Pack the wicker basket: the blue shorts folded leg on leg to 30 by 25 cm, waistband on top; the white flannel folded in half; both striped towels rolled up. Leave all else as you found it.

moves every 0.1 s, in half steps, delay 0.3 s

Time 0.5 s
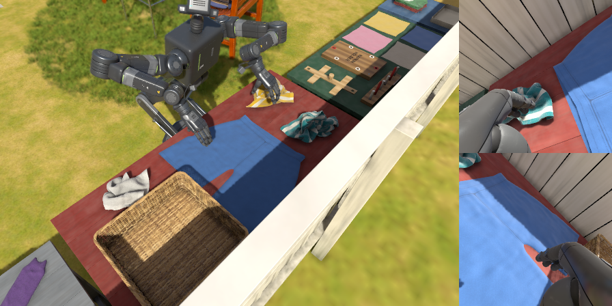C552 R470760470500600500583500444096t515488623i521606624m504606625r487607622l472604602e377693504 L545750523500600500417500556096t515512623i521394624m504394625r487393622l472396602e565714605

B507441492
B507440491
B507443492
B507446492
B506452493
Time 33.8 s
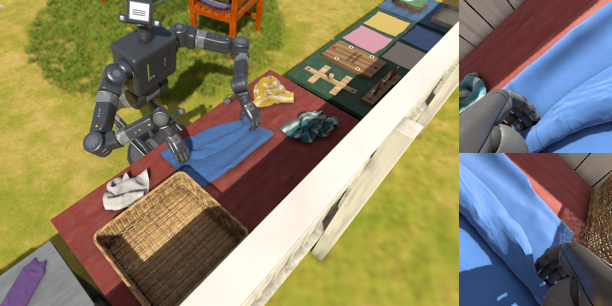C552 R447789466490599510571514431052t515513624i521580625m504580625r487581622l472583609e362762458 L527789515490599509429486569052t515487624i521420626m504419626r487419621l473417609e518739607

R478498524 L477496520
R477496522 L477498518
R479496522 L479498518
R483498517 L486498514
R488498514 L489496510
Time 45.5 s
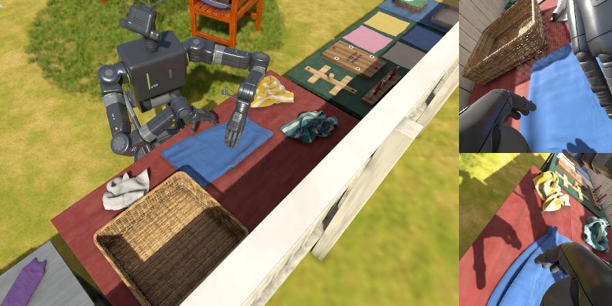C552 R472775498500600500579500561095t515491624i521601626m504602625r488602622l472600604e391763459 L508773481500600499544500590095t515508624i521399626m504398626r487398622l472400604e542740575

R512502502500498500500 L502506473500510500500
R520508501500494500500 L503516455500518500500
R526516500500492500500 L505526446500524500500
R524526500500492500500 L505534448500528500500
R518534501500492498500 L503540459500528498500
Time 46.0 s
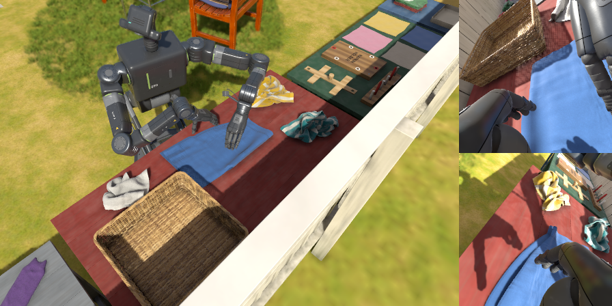C552 R474776498500600500579500562095t515491624i521601626m504602625r488602622l472600604e391763459 L509774478500600500547500588095t515508624i521399626m504398626r487398622l472400604e541740573

R511540502 L500544476500522498500
R502542502500496498500 L498546490500514498500
R498540502 L500540498
R498532500 L498532500500502500500
R498518500 L498516500
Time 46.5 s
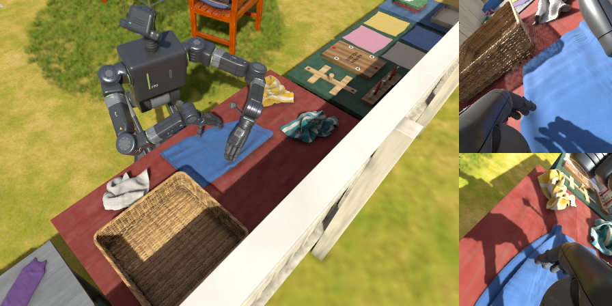C552 R479783498500600500575500566095t515491624i521601626m504602625r488602622l472600604e395766462 L510783468500600500564500577095t515508624i521399626m504398626r487398622l472400604e537745561

hold
hold
hold
hold
hold
R496498501 L496496499
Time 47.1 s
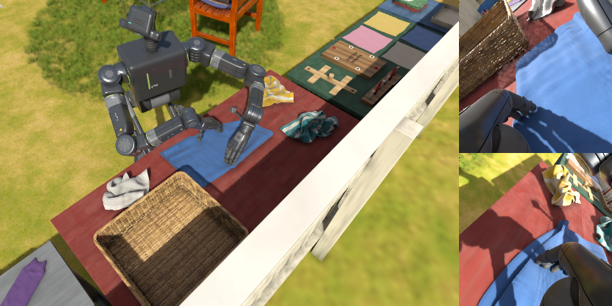C552 R479789498500600500574500567095t515491624i521601626m504602625r488602622l472600604e393769463 L511789468500600500566500575095t515508624i521399626m504398626r487398622l472400604e536748560

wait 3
R498502500 L498502500
R498506500 L498506500
R496508501 L496508501
R496508501 L496508501
hold
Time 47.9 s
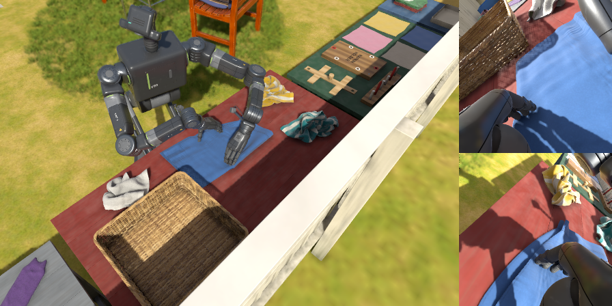C552 R479789498500600500574500567095t515491624i521601626m504602625r488602622l472600604e393769463 L510789467500600500566500575095t515508624i521399626m504398626r487398622l472400604e536748560

hold
hold
R498502500 L498502500m500500499
R498504500 L498504500
hold
hold
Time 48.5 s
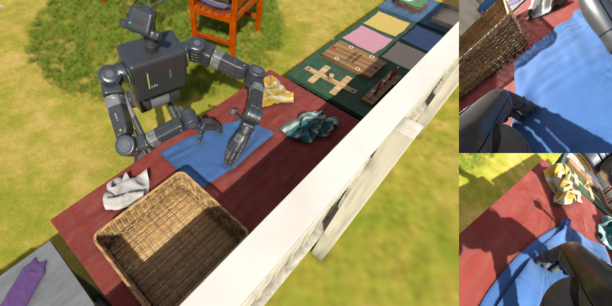C552 R478791498500600500574500567095t515491624i521601626m504602625r488602622l472600604e392770463 L510791467500600500566500575095t515508624i521399626m504398626r487398622l472400604e536749560

R498504500i500502499 L498504500
R498506500 L498506500
hold
Rt501501500i501504498 Li500498499m500500501
hold
hold
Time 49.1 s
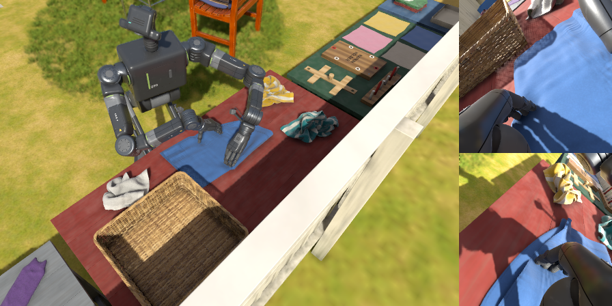C552 R478792498501600500574499567095t515491624i521600626m504602625r488602622l472600604e392771463 L510791467500600500566500575096t515509624i521399626m504398625r487398622l472400604e536749560

Ri500505498 L498506502
Rt500508501i500500499m500495500r500496500l500496502 Lt500494500i500500499m500505500r500505500l500505502
Ri500499499 Li500500499
Rm500494500r500496500l500496502 Lt500494500i500500499m500505500r500505500l500505502
Rt500506500m500494500r500496500l500496502 Lt500493500i500499499m500506500r500505500l500505502
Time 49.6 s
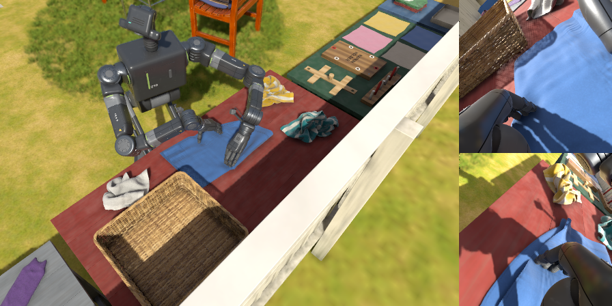C552 R478792498501600500574499567095t515491624i521600626m504602625r488602622l472600604e392771463 L510791467500600499566501575095t515509624i521400626m504398625r487398622l472400605e536750560

Rt500506500i500501499m500494500r500496500l500496502 Lt500492501r500505500l500506501
Rt500506500i500502499m500494501r500496500l500496502 Lt500492501i500497499m500506501r500505500
Rt500507501i500506499m500494501r500496500l500495502 Lt500493500i500493498m500506500r500505500l500504500
Rt500507500m500494500r500496500l500495501 Lr500505500l499504500
Rm500495500r500496500l500495501 Lt500495500m500506500r500505500l499504500
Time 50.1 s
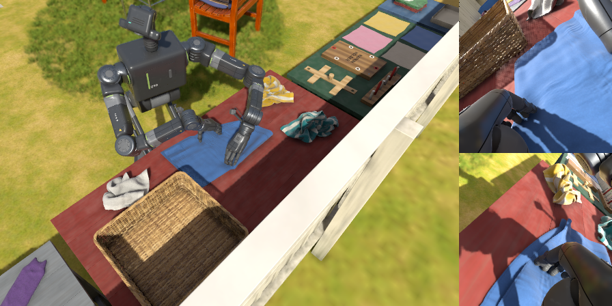C552 R479792498501600501574499567084t515498624i521598626m504596625r488595622l472593608e392771463 L510791467499600499566501575083t515501624i521403627m504403625r487406622l473413610e536750560

Rt500506500m500495500r500496500l500496500 Lt500493500m500506501r500505500l500504500
Rt500507501m500494501r500496500l500496500 Lr500505500l500504500
Rt500507500r500496500l500496500 Lt500493501m500506501r500505500l500504500
Rr500495500l500496500 Lt500493501r500505500l500504500
Rm500495500r500495500l500496500 Lm500505500r500505500l500504500
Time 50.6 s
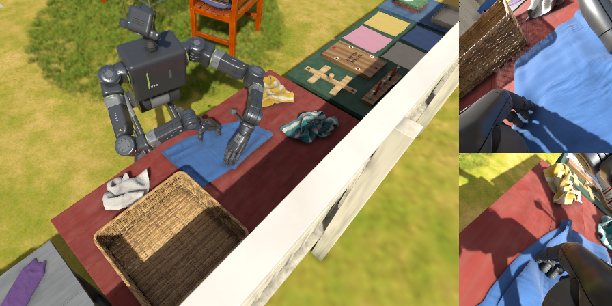C552 R478792498501600500574499567081t515502624i521603625m504593625r488589622l472585610e392771463 L510791467500600499566501575079t515496624i521397625m504406625r488414621l472419609e536750560

Rt500506500r500495500 Lt500496500m500505500r500505500l500504500
Rt501506500m500495500r500495500l500497500 Lm500505500r500505500l500505500
Rm500495500r500495500l500496500 Lr500505500l500505500
Rt501506500r500495500 Lt500496500m500505501r500505500l500505500
Rt500507500m500495500r500495500l500496500 Lr500505500l500505500
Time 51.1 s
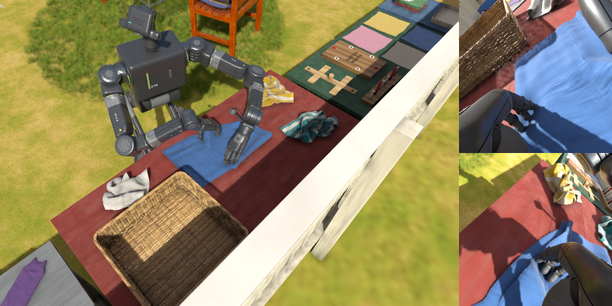C552 R479792498501600500574499567076t514507624i521604625m504591625r488581622l472579610e392771463 L510791467500600499566501575075t515493625i521397625m504408625r488421622l472426609e536750560

Rr500495500l500496500 Lm500505500r500505500l500505500
Rm500495500r500495500l500496500 Lt500496500r500505500l500506500
Rt501506500r500495500l500495500 Lt500495500m500505500r500505500l500506500
Rm501500500r500494500l500495500 Lm500505500r500505500l500506500
Rr500494500l500495500 Lr500505500l500506500
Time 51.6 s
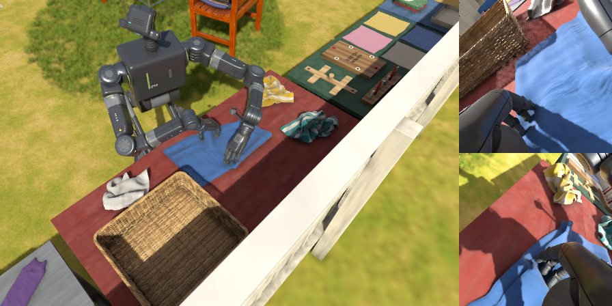C552 R478792498501600500574499567071t514510624i521604625m503589625r488573622l472573610e392771463 L510791467500600499566501575074t515492624i521397625m504410625r488428622l472434609e536750560

Rr500494500l500494500 Lt500495500m500505500r500506500l501506500
Rt500505500r500494500l500494500 Lr500506500l501506500
Rr500494500l500494500 Lt500494500r500506500l500506500
Rr500494499l501494500 Lr500506500l500506500
Rt501505500r500494499l501494500 Lt500494500m500505501r500506499
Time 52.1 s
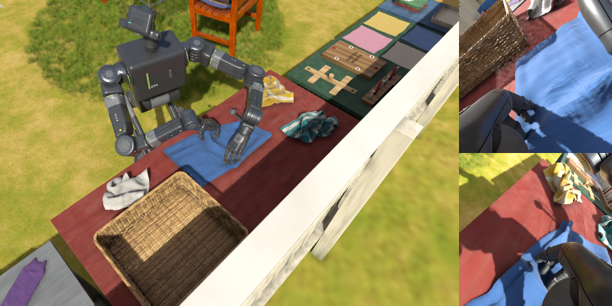C552 R478792498501600500574500567069t515512624i521604625m504589625r488565622l472564610e392771463 L510791467500600499566501575071t515491624i521397625m504412625r488436622l472444610e536750560

Rr500494500l500494500 Lr500506499
Rt501501500i500496501r499505502l498502502 Lt500494500m500505500r500506500
Rt501515498i500489502m500495500r500532500l499533500 Lt500494500m500500499r500505500
Rt503529494i500482503m500491500l501535498 Lt500493500r500505500
Rt504538489i499478502m500488499r500521498l503524496 Lr500506499
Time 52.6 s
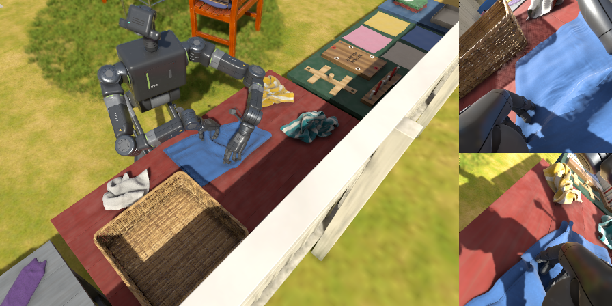C552 R478792498501600500574500567068t514514624i521604625m504589625r488557622l472555610e392771463 L510791467500600499566501575068t515488625i521397625m504413626r488444622l472451610e536749560

Rt503529490i499480500m500488499r500503499l502504498 Lt500493500m500500501r500506499
Rt501516494i500482498m500490499r500495500l500498499 Lt500493500
Ri500484497m500491499r500492500l499496499
Rt501509498i500484497m500489499r500490500l499493499 Lt501493500
Rt501509497i500486497m500490499r500490500l500492499 Lt501492499
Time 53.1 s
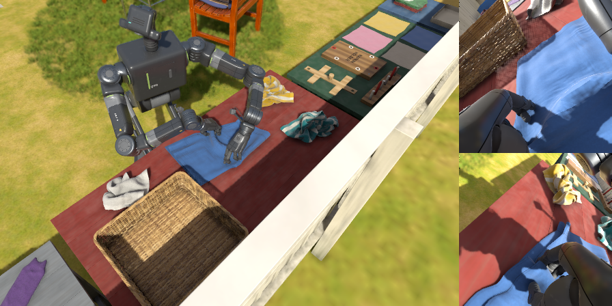C552 R479791499501600500574499567014t518551615i520583627m504576624r487587622l473585610e392771463 L510791467500600500566500575065t514485625i521397625m504412625r487451622l472451610e536749560

Rt501511496i500488497m501490498r500492500l500493500
Rt502512495i500488497m501490498r500494500l500494500 Lt500497499r500496501l498496501
Rt502513494 Lt501484497i500507502m500504500r500466501l497471502
Rm500490498r500498500l500497500 Lt502471492i500515503m500508499r501459499l500458498
Rt502513493i500487497m500489497r500498500 Lt504463487i500520504m500511499
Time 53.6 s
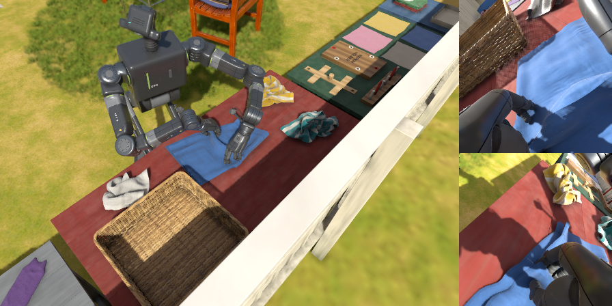C552 R479792498501600500574499567003t517553616i520573625m504569624r487572622l472574609e392771463 L510791467500600499566500575061t515480625i521397625m504412625r487451622l472450610e536749560

Rt502514493l500498500 Li500517502m500511499r501486498l503485497
Lt502485493i500514500m500511498r500496500l501499500
Rm501489497r500499500 Lt500494498m500511498l501503501
Rt502514492i500486497m501488497 Lt500495498i500511498m500512498r500498500l501504500
Rr500499500 Lt500494498i500511499r500498500l500503500
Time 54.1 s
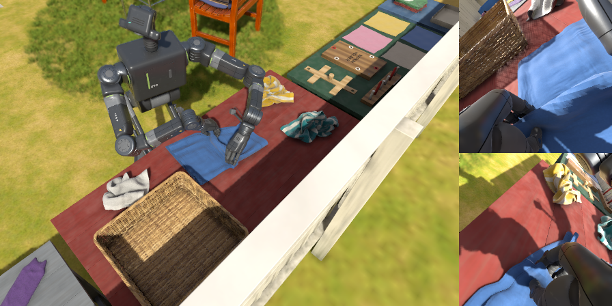C552 R479792498501600500574499567002t517554617i520573625m504569625r487569622l472571609e392771463 L510791467499600499566501575018t518447615i521412629m504417625r488417621l472409609e536750560

Rl500499500 Lt501492497i500510499m500511499r500498500l500502500
Lt501491496i500510499m500512498r500499501l500502500
Rm500488496 Li500510499m500512498r500499501l500503500
Lt501490495i500510499m500513498r500500501l500503500
Ri500485496 Lt501489494i500510498m500513497r500501500l500503500
Lt501487494i500511498m500514497r500501500l500504500
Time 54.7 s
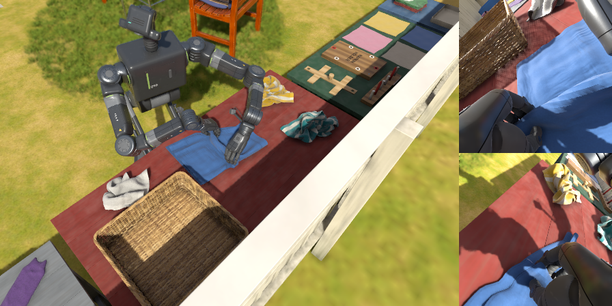C552 R479791498501600500574499567002t517554617i521573625m504569625r488568622l472569609e392771463 L510791467499600499566501575012t518446616i521418627m505421625r488420621l473415609e536750560

Lt501486493i499512498m500515497r500502500l500504500
Ll500503500
Lt501486492m500515497r500501501l500503500
Lt501485492i500511498r500501501
Lm500515496
Li500511498r500501500l500501500
Lt501484491i500511498m500515496l500501500
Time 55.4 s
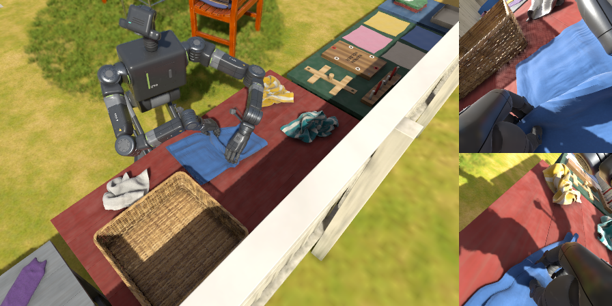C552 R479791498501600500574499567002t517554617i521573625m504569625r488568622l472569609e392771463 L510791467499600499566501575007t518445617i520422626m505424626r487426622l473423609e536750560

hold
Lm500516496l500501500
Li500512498
Lr500501500
hold
hold
hold
hold
hold
hold
Lt501484490
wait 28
R496502501 L500506502
R496498501 L500502502
R496492501 L500494502
R498484500 L500486502l500501500e502486498
R498476502r500499500 L500478500
R498472502t502515491 L500474500t501483490i500512498m500515496
R496474503 L498474502r501500500
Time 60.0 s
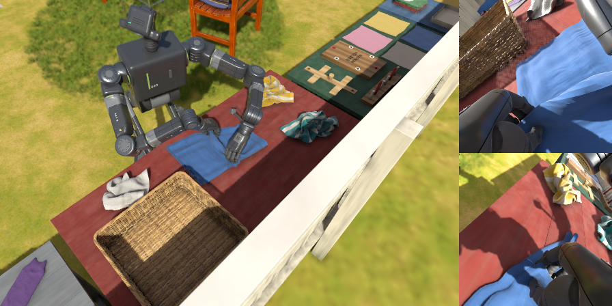C552 R478791498501600500574500567002t517554617i521572625m504569625r488568622l472569609e392770463 L510790467500600500566500575005t519445618i521423625m504426626r487428621l472425609e536749560

R496474501m500487496 L498474502
R496474501 L498472500t501483490i500512498m500515496r500501500l500501500
R498474500 L498472500
R498474500l500499500 L498472500
R498474498 L498472502t501482489i500513497m501515495l500501500
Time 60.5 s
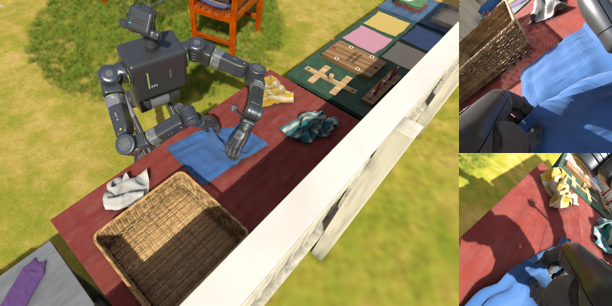C552 R478785498500600500574500567002t517554617i521572625m504569626r488567622l472569609e394767462 L510785467500600500566500575004t519444618i521423625m504427626r488428621l472426609e536746560

R496474499 L498472502
R496474499 L500472502
R496474501 L500474502
R498474498 L500474502
R498474498 L501474504
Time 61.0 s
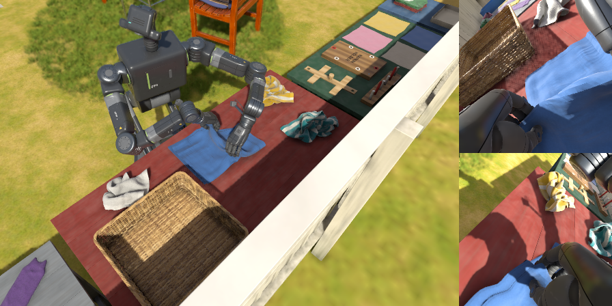C552 R478779498500600500574500567002t517554618i521572625m503568626r488567622l472569609e395764461 L511779468500600500566500575004t519444618i520423625m504428626r487429621l472427609e537744560

R498474498 L501474504
R496474499 L501474504
R496476499 L498476502
R496480499 L498480502
R498486500 L498486502
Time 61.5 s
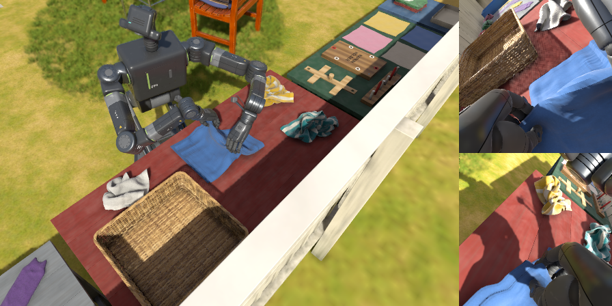C552 R478773497500600500574500567001t517554617i521572625m503568626r488567622l472569609e396761460 L511773468500600500566500575004t519444618i520423625m504428626r487429621l472427609e537741559

R498492500 L498490500
L498494500
hold
hold
hold
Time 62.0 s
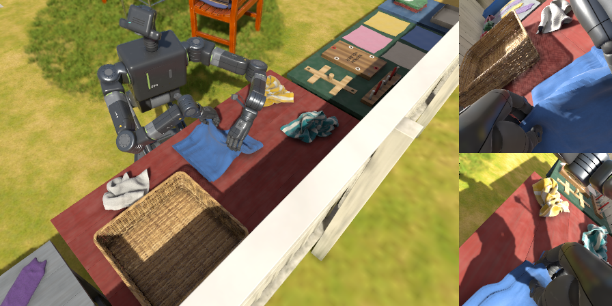C552 R478770497500600500574500567001t517554617i521572625m503568626r488567622l472569609e397759460 L512770468500600500566500575004t519444618i520423625m504428626r487429621l472427609e537740559

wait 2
R496488501 L498486500
R496476501 L498474502500500498500
R498458500498502498500 L498456500497500496500e502476498
R498446502 L496448503497498496500e502472498
R498438502497502496500 L498438502497498496500e501468496
R498436500497502496500 L500434502497498496500e499470492
R500436500495502497500 L502434500e499468492
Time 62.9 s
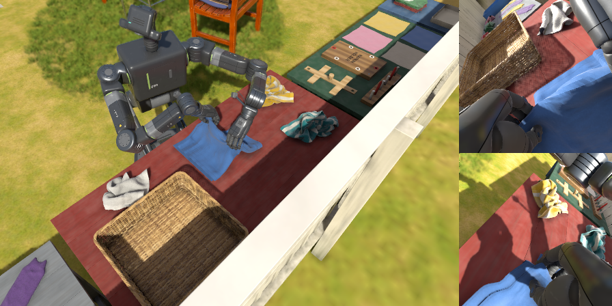C552 R478767497501600500574500567001t517554617i521572625m503568626r488567622l472569609e398757459 L512766468501600500566500575004t519444618i520423625m504428626r487429621l472427609e537738559

R500436500495502497500 L502436500497500496500e497470492
R500438500e507446491 L502440502497500496500
R500440498497502496500e498436488 L502438502495498497500
R500442498495502497500e498440490 L502440502495498497500
R502446500495502497500 L504442501
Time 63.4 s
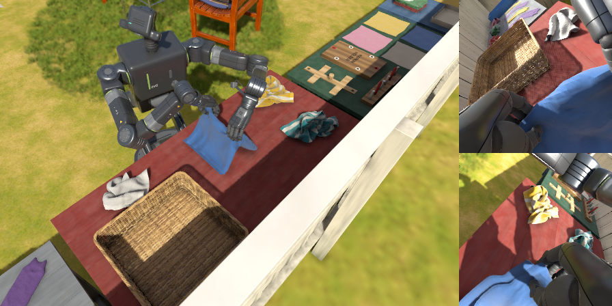C552 R479752497503600496576500566001t517554617i521572625m503568626r488567622l472569609e402748458 L512752469503600498565500576004t519444618i520423625m504428626r487429621l472427609e537730558

R502446500497502496500 L507446503497500496500
R504448499497502496500 L509446503497498494500
R508448499495502495500 L511448502495498493500
R514448498493502495500 L514448502495498495500
R520450499493502495500t502516491 L523452502495498495500
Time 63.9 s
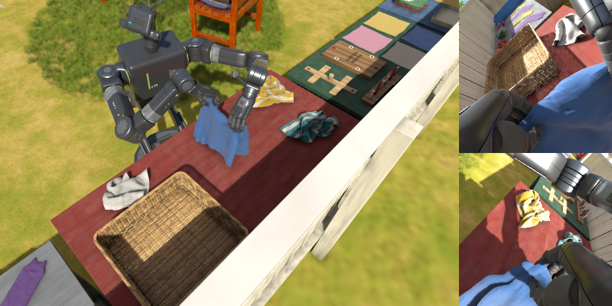C552 R479739496505600494576500564001t517554617i521572625m503568626r488567622l472569609e403735457 L514739469506600495564500577004t519444618i520423625m504428626r487429621l472427609e537724557

R524452500495502495500 L529450501495498495500
R530454499495502495500 L535452502495498493500
R534454498495502495500r500499500 L537452502495498495500
R538454498493502495500 L541456501497498494500
R540456499 L543456501497496494500
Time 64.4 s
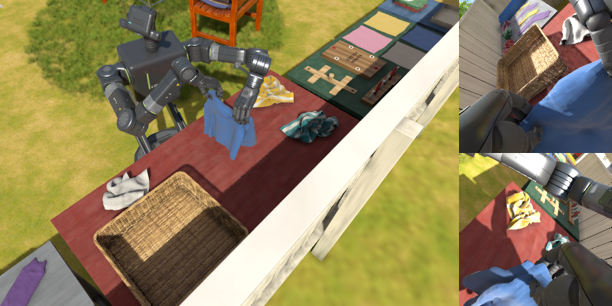C552 R484728496509599489577500563001t517554618i521572625m503568626r488567622l472569609e407727459 L519728469511599491563500578004t519444618i520423625m504428626r487429621l472427609e536718556

R544458499495500495500e527454526 L547458502495496493500
R548460498495500495500e521442527 L551458502495496493500
R548462498493502493500e510436525 L553462503495498493500
R546464498e515440530 L549464502
R536472498495502495500e515458526 L539474502497498494500
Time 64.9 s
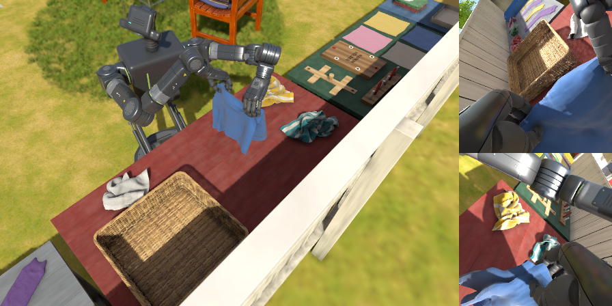C552 R494718495511598486578500562001t517554618i521572625m503568626r487566622l472569609e414717464 L530717469515598488561500579003t519444618i520423625m504428626r487429621l472427609e534712555

R526480498e514470522 L526478500i500513498
R512490498e506484511 L512488502
R502492500 L502492502
hold
hold
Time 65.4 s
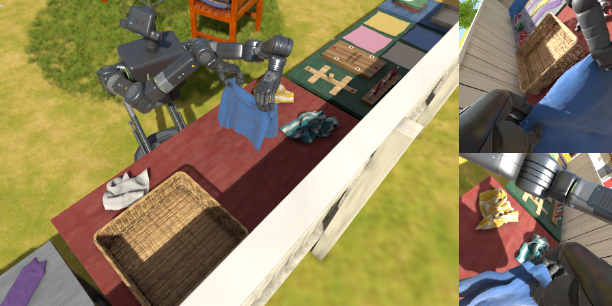C552 R505711494514597481579500562001t517554618i521572625m503568626r487567622l472569609e417704470 L541711469519597486560500580003t519444618i520423625m504428626r487429621l472427609e532707553

hold
hold
hold
hold
hold
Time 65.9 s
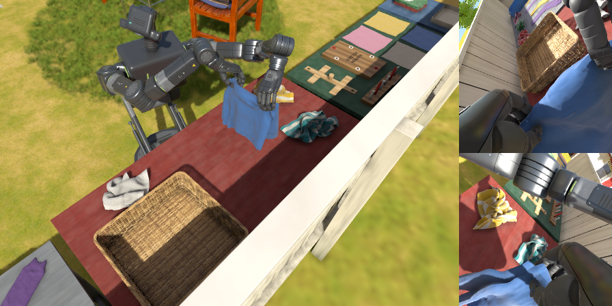C552 R506710494515597481579500562001t517554618i521572625m503568626r487567622l472569609e417703471 L542710469520597486560499580003t519444618i520423625m504428626r487429621l472427609e532707553

hold
hold
hold
hold
hold
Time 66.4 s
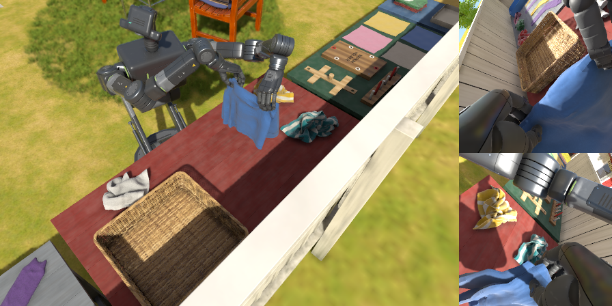C552 R506710494515597481579500562001t517554618i521572625m503568626r487567622l472569609e417703471 L542710469520597486560500580003t519444618i520423625m504428626r487429621l472427609e532707553

hold
hold
hold
hold
hold
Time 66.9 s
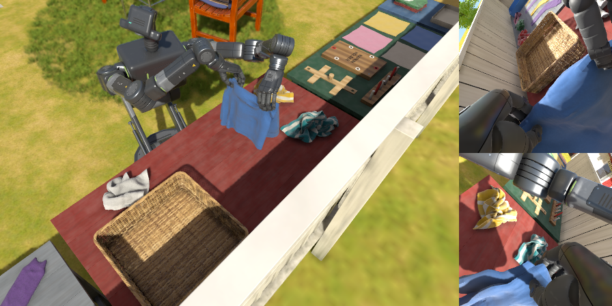C552 R506710494515597481579500562001t517554618i521572625m503568626r487567622l472569609e417703471 L542710469520597486560500580003t519444618i520423625m504428626r487429621l472427609e532707553

hold
hold
hold
hold
hold
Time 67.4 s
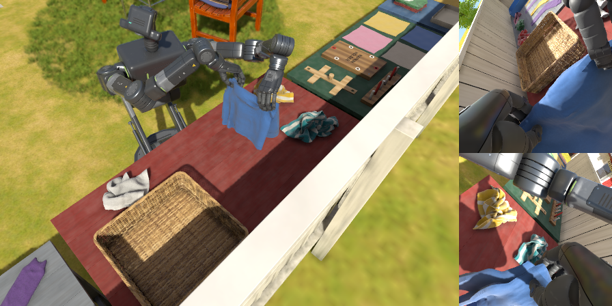C552 R506710494515597481579500562001t517554618i521572625m503568626r487567622l472569609e417703471 L542710469520597486560500580003t519444618i520423625m504428626r487429621l472427609e532707553

hold
hold
hold
hold
hold
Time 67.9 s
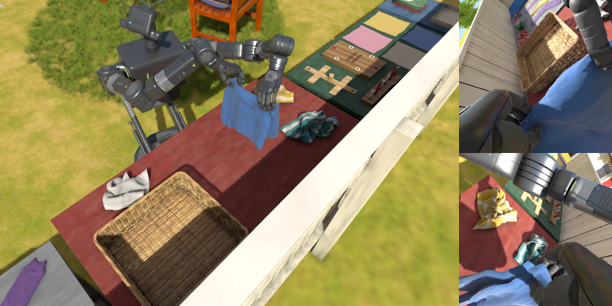C552 R506710494515597481579500562001t517554618i521572625m503568626r487567622l472569609e417703471 L542710469520597486560500580003t519444618i520423625m504428626r487429621l472427609e532707553

hold
hold
hold
hold
hold
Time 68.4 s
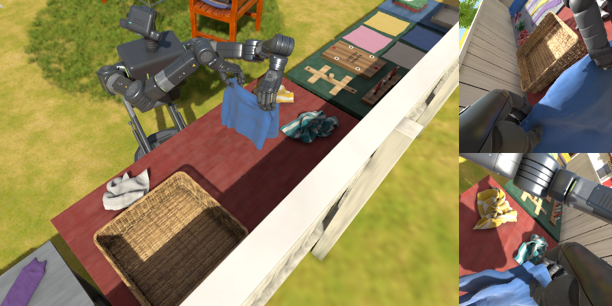C552 R506710494515597481579500562001t517554618i521572625m503568626r487567622l472569609e417703471 L542710469520597486560500580003t519444618i520423625m504428626r487429621l472427609e532707553

hold
hold
hold
hold
hold
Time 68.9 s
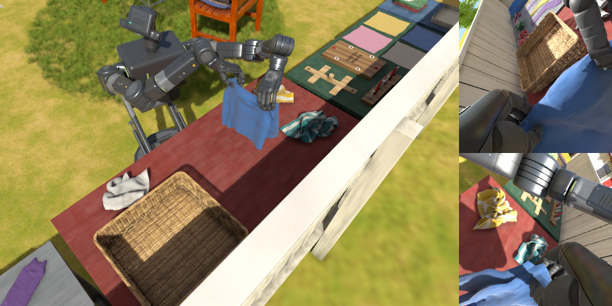C552 R506710494515597481579500562001t517554618i521572625m503568626r487567622l472569609e417703471 L542710469520597486560500580003t519444618i520423625m504428626r487429621l472427609e532707553

hold
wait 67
B501498500
B505492500
B510484499
B516475498
